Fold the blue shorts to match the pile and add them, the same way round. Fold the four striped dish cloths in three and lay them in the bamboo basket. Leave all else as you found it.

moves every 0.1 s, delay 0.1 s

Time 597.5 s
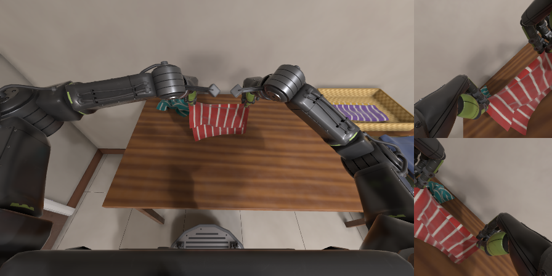C552 R540587362501597525486476596000t516539625i523551626m504550625r487547622l472549609e604581292 L490587363500597525483525405000t512460624i520454624m504450627r487453621l472451609e412552305 E500552

R497475519505500500500 L497475519505500500500
R497477519505500500500 L497477519505500500500
R498478520505500500500 L498478519504500500500
R497478520504500500500e491486511 L498478520504500500500
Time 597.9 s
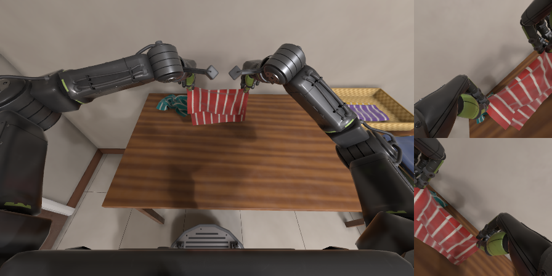C552 R539577371501595531486469594000t516539625i523551626m504550625r487547622l472549609e600577297 L489577372500595531483531406000t512460624i520454624m504450627r487453621l472451609e413548305 E500552

R498479520504500500500 L498479520504500500500
R498481519504500500500 L497481519504500500500
R498486514504500500500 L498485514504500499500
R499490509 L499490509
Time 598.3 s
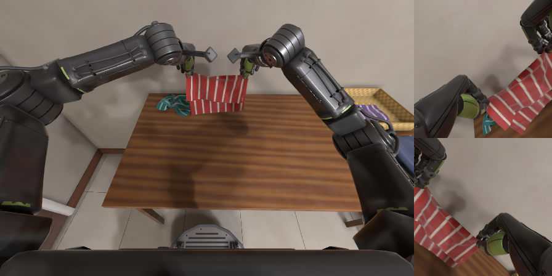C552 R538569380501593536486465592000t516539625i523551626m504550625r487547622l472549609e596571301 L488569380500593536482536408000t512460624i520454624m504450627r487453621l472451609e415545306 E500552

R499495504 L499495504
hold
hold
hold
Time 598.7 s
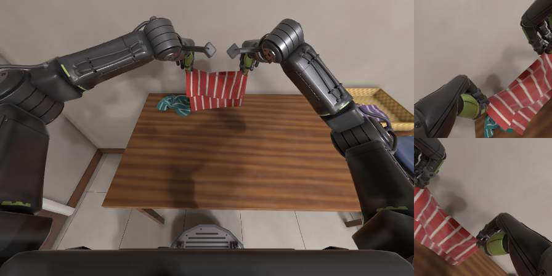C552 R538567382501593537486463592000t516539625i523551626m504550625r487547622l472549609e595570302 L488567382501593537483537409000t512460624i520454624m504450627r487453621l472451609e416545306 E500552

hold
hold
hold
L500499498
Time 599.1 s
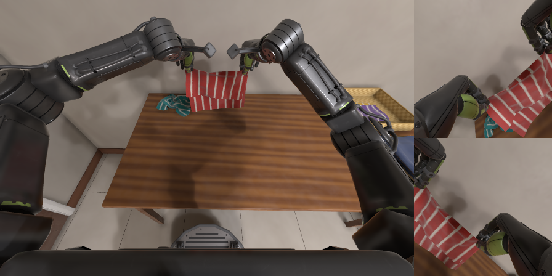C552 R538567382501593537486463592000t516539625i523551626m504550625r487547622l472549609e595570302 L488567382501593538483537409000t512460624i520454624m504450627r487453621l472451609e416545306 E500552

hold
L500498498
hold
hold
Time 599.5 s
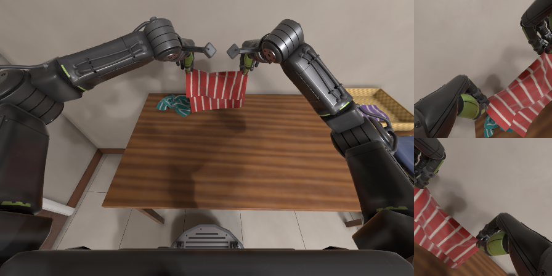C552 R538567382501593537486463592000t516539625i523551626m504550625r487547622l472549609e595570302 L488567382501593537483537409000t512460624i520454624m504450627r487453621l472451609e416545306 E500552

hold
R500503498 L500504499
R501509498 L501510498e500502500
R503518498 L502519498
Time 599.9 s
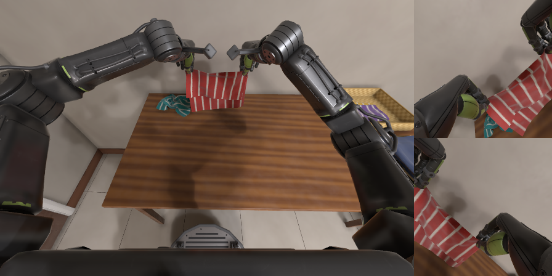C552 R538569382501593537486463592000t516539625i523551626m504550625r487547622l472549609e595571302 L488568382501593537483537409000t512460624i520454624m504450627r487453621l472451609e416545306 E500552

R504525497501500500500 L503525498501500500500
R504528496 L504529497
R505529495 L504529496501500500500
R505528494501500500500 L504528495
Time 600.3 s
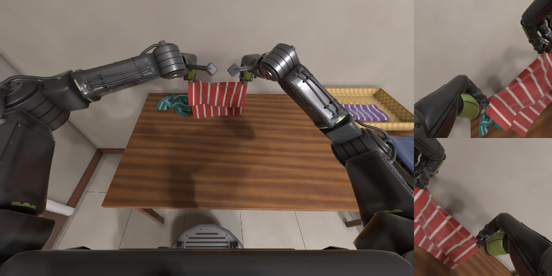C552 R540579381501592538486462591000t516539625i523551626m504550625r487547622l472549609e598577298 L490579382501592538483538409000t512460624i520454624m504450627r487453621l472451609e416549306 E500552

R505527493e509513487 L504527494501500500500
R505525491502500500500e510512486 L504525491502500500500
R504524488e510513485 L504524487503500500500
R504524482502500500500e510514483 L504524481503500500500
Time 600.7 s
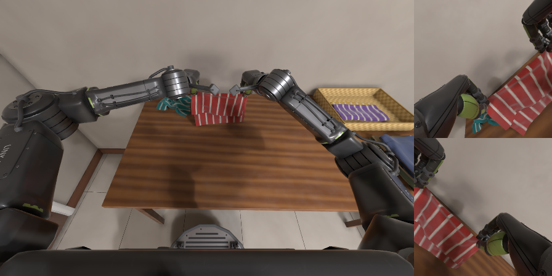C552 R542591378501592540486460591000t516539625i523551626m504550625r487547622l472549609e602583292 L492592379501592540483540410000t512460624i520454624m504450627r487453621l472451609e416557306 E500552

R504522479503500500500 L504522477502500500500
R503521477503500500500 L503521476502500500500
R502521477502500500500 L502522476502500500500
R502521478502500500500 L502522476502500500500e498514496
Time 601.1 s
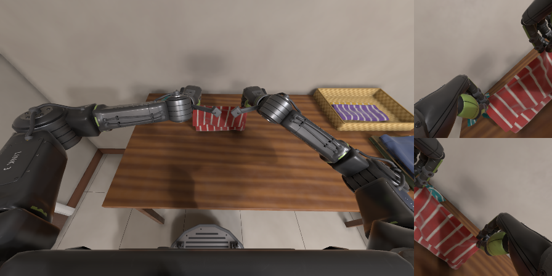C552 R544602370500590544486457589000t516539625i523551626m504550625r487547622l472549609e607589284 L493602370501590544483543411000t512460624i520454624m504450627r487453621l472451609e415564305 E500552

R502521479502501500500 L501522477502500500500e499514496
R501521479502500500500 L501521477502500500500e499514496
R501521478 L501521477502500500500
R501521477501500500500 L500520477
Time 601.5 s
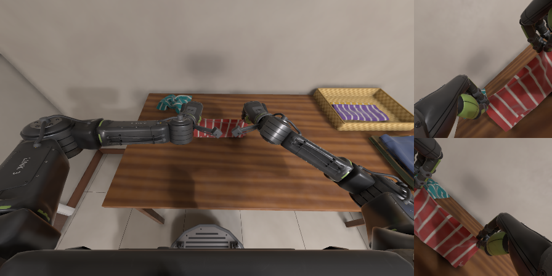C552 R544611361500589546486454588000t516539625i523551626m504550625r487547622l472549609e610594276 L494611360501589546483546413000t512460624i520454624m504450627r487453621l472451609e414570303 E500552

R500521478502500500500 L500521477502500500500
R499521478 L500522477
R500521478501500499500e505506482 L500522477501499500500e502515495
R501521478e504505482 L500521477e502513495
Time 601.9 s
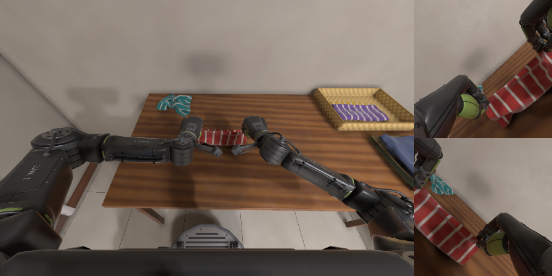C552 R545621352500588548486453587000t516539625i523551626m504550625r487547622l472549609e613599267 L494621351501588548483548414000t512460624i520454624m504450627r487453621l472451609e413578300 E500552

R500521479501500500500e503506482 L500521478501500500500e502515494
R499522478e503507482 L499522478e501516493
R499522478501500500500e502507482 L499522478e502516493
R499520479e501507483 L500521479501500500500e502515493
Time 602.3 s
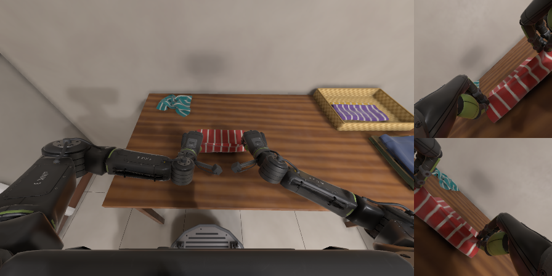C552 R545631343501587549485452586000t516539625i523551626m504550625r487547622l472549609e615601259 L494631342501587549483549414000t512460624i520454624m504450627r487453621l472451609e414584298 E500552

R499519481e501506484 L500519480
R500514485e500504488 L499514485
R500509490e500502492 L499509490
R499504496501500500500e500501497
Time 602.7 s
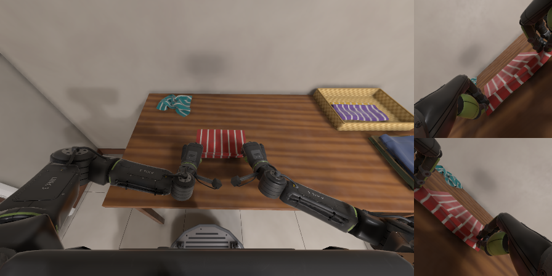C552 R545638336501587550486451586000t516539625i523551626m504550625r487547622l472549609e615604253 L494638335501586550483550415000t512460624i520454624m504450627r487453621l472451609e415590295 E500552

L500501498
hold
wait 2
R500499498t501514495i498493498m500500499r500504500l499504500 L499499499t504488496i500500499m500503497r500496501l499497500
Rt500501498i499504500m500507500r500507499l499508501 Lt503500499i501490502m500494498r500491501l499492500
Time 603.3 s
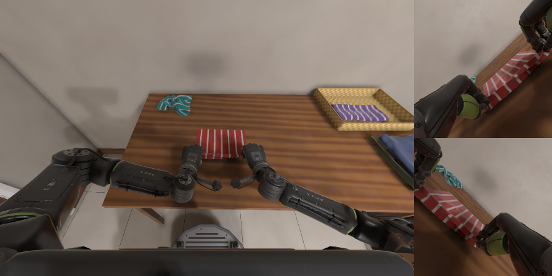C552 R545639336501587550486450586000t516539625i523551626m504550625r487547622l472549609e615604252 L494639334501587550483549415000t512460624i520454624m504450627r487453621l472451609e415591295 E500552

Rt500493499i499513501m500512500r500511500l499513501 Lt503508501i501485502m500489499r500487501l500486500
Rt500491500i499511499m500511500r500513500l500510500 Lt503510501i501485502m501489499r501492499l501488500
Ri499508499 Li500488500r500493500
Ri499502499l501504499 Li500495499m500498500r500496500l500497500
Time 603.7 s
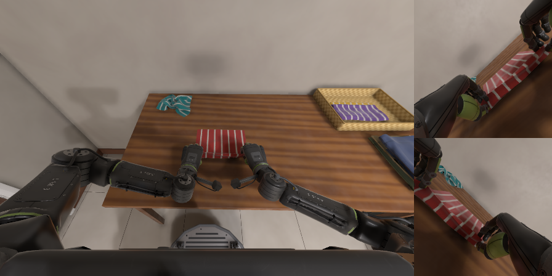C552 R545639336501587550486450586012t515534624i522561626m504561625r487558621l471561610e615604252 L494639334501587550483549415010t515466624i521442626m504439625r487441622l472438609e415591295 E500552

Lt500501500
Ri500499500 Ll500499500
hold
Rm500499500 L499500499
R499499498 L499500498
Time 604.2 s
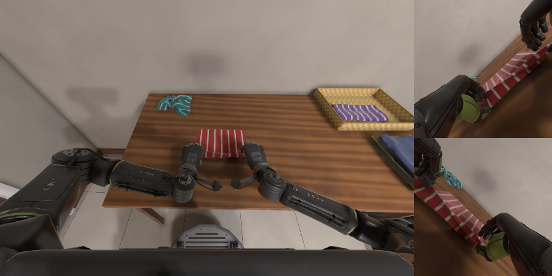C552 R545639336501587550486450586018t515531625i521563625m504563625r487563621l472565609e615604252 L494639334501587550483549415017t515470625i521437625m504437625r487437622l472435609e415591295 E500552

hold
hold
R500499499 L500498499
R500496498 L500496498
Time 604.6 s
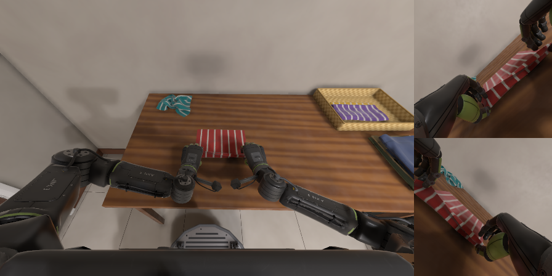C552 R545639335501587550486450586017t515531625i521563625m504562625r487563621l472565609e615604252 L494639334500587550483549415017t515470625i521437625m504437625r487437622l472435609e415591294 E500552

R500492498 L500492498
R499488497 L499488497
R500485496 L499484496
R500482496 L499482495
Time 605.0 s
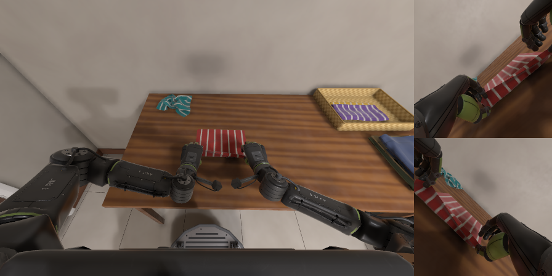C552 R545636334500587550486451586017t515531625i521563625m504562625r487563621l472565609e616603252 L494636333501587550483549415017t515470625i521437625m504437625r487437622l472435609e415590295 E500552

R500481496 L500482495
R499484496 L500485496
R499488496 L499488497e500494504
R499493498 L499492498
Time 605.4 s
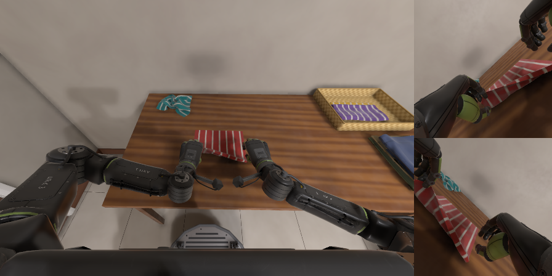C552 R545629333501587550486450586017t515531625i521563625m504562625r487563621l472565609e617601253 L494629331501587550483549415017t515470625i521437625m504437625r487437622l472435609e414589295 E500552

hold
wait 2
Lm500496500r500496500l500495500
Lm501496499r501496500l500493500
Lr501495500l500493500
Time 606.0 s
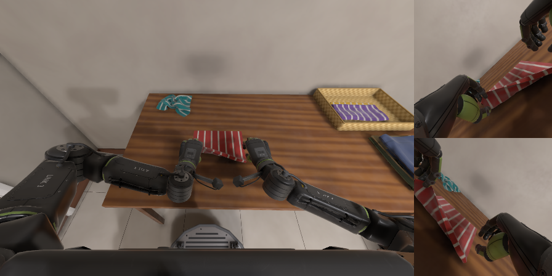C552 R545628333501587550486450586017t515531625i521563625m504562625r487563621l472565609e617601253 L494628331501587550483549415018t515470625i521437625m504436625r487436622l472433609e414587296 E500552

Lm500496500r501495500l501493500
Lm500495500r500495500l501493500
Lm500495500r500495500l501494500
Lm500495500r500495500l500495500
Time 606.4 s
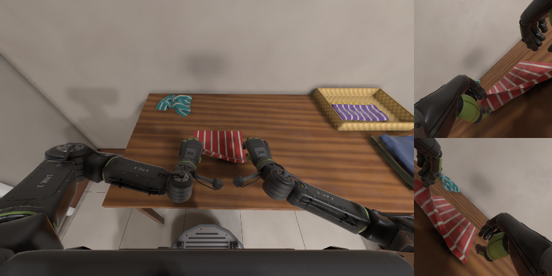C552 R545628333501587550486450586017t515531625i521563625m504562625r487563621l472565609e617601253 L494628331500587550483549415021t515470625i521437625m504431625r488429622l473423610e414587296 E500552

Lm500494501r500495500l500496500
Lm500494501r499494500l500496500
Lm500494500r499494500l500497500
Lm500495500r499495500l499497500
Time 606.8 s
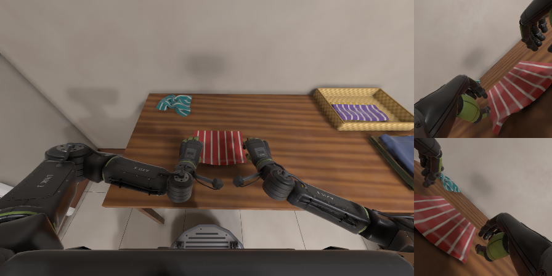C552 R545628333501587550486450586017t515531625i521563625m504562625r487563621l472565609e617601253 L494628331501587550483549415024t515470625i521437625m504423625r488423622l473417610e414587296 E500552

Lm500495500r500496500
Rt500494500i500506500m500506500r500506500l500506500 L499499500t500510500i500490500m500507500r500508500l499508500
R500499504498500500500t500490500i500510500m500511500r500510500l500510500 L499499505498500500500l500508500
R500499511495501500500i500509500l500509500 L499499511496500500500
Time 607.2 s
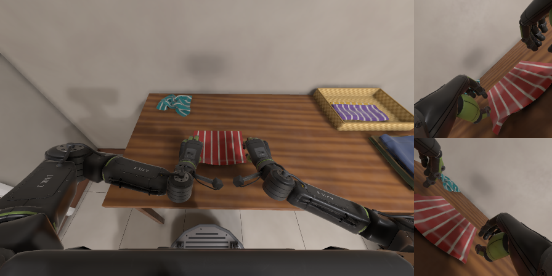C552 R545628333501587550486450586020t515529625i521564625m504564625r487565621l472567609e617601253 L494628331501587550483549415030t515472625i521435625m504420626r487420622l472417610e414587296 E500552

R499499521492501501500 L498499521492500499500l500503499
R498499528489500502500e493493528 L497500530489500498500e495483506
R499500532487500502500 L497500534487499498500l500501500
R499501532486500502500 L498501535486499498500
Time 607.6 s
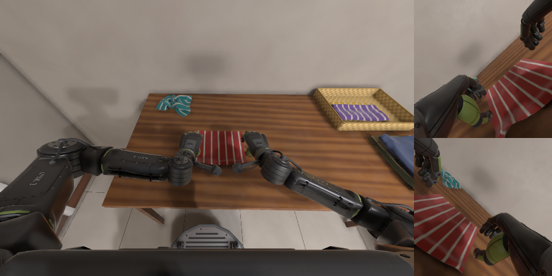C552 R545628341500592540487460591037t515521625i521573625m504573625r487573621l472575609e615600261 L494628340501592540484540410037t515479625i521427625m504427625r487427622l472424609e412583298 E500552

R499503531487501502500 L498502533487500498500
R498504530488501501500 L498503532488500499500e506486509
R498509528489501500500 L498508530489499500500
R499514527489501499500 L499513530490499501500
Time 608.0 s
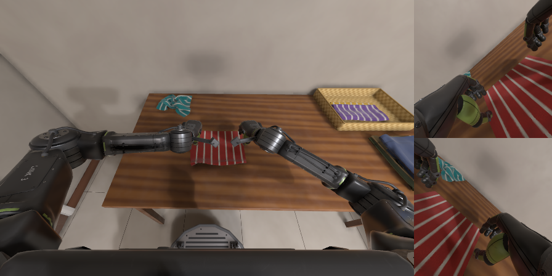C552 R544630354498598521488479597038t515521625i521573625m504573625r487573621l472575609e609598274 L493630354503598521485521403037t515479625i521427625m504427625r487427622l472424609e414577301 E500552

R499518526490501499500 L499518528490499501500
R499519524491500499500 L498518526491499501500
R499515517493500499500 L498515518494500501500
R499509509496501499500 L499509510496500501500
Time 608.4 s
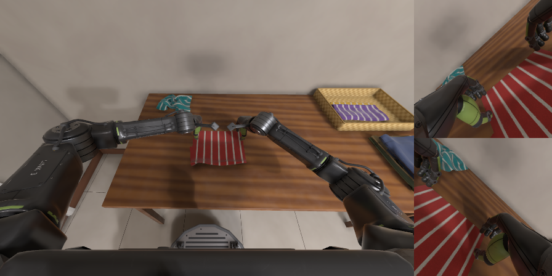C552 R544638365499600505489495599038t515521625i521573625m504573625r487573621l472575609e601597283 L492638366501600505486505401037t515479625i521427625m504427625r487427622l472424609e421576304 E500552

R499503503 L500504503
R500500500
L499499499
hold
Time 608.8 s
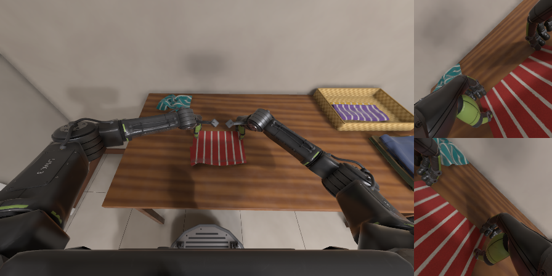C552 R544641368500600501490499599038t515521625i521573625m504573625r487573621l472575609e598597285 L492641368500600501486501401037t515479625i521427625m504427625r487427622l472424609e424576305 E500552

hold
hold
R500502499500499500500 L500502499
R499504499 L500504498
L500503498
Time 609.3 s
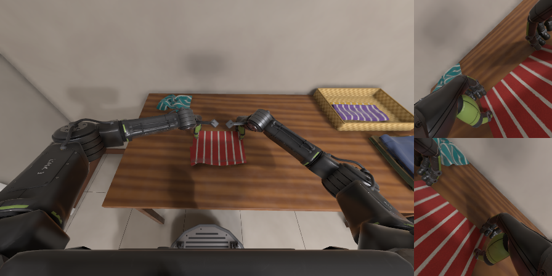C552 R544642368500600501489499599038t515521625i521573625m504573625r487573621l472575609e598597285 L492642368500600501486501401037t515479625i521427625m504427625r487427622l472424609e424577305 E500552

hold
R500499499 L500499499
hold
L500500499
R500501499 L500502499
R500504499 L500503499e502499501
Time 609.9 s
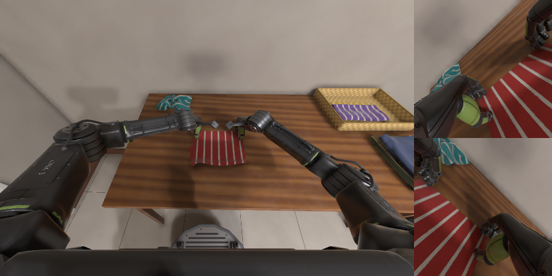C552 R544643368500600501489499599038t515521625i521573625m504573625r487573621l472575609e598598285 L492643368500600501486501401037t515479625i521427625m504427625r487427622l472424609e424578305 E500552

R500505499 L500504499
R500499499 L500499499
hold
L499498500
